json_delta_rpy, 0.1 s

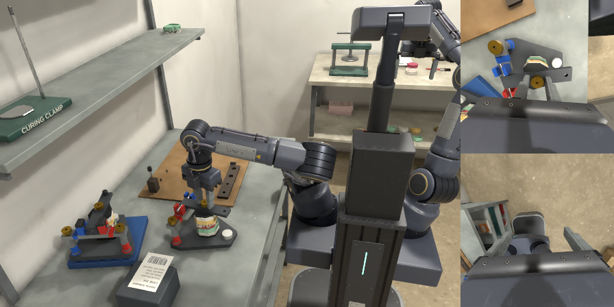R 417 -153 312, 0 0 -100, 0 -100 0, 110. L -206 459 136, 0 0 -100, -37 -93 0, 32. Base. Camera -953 124 799, 81 26 -53, 27 -96 -7

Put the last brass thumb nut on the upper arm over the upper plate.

{"left": {"grip": 0.32}}
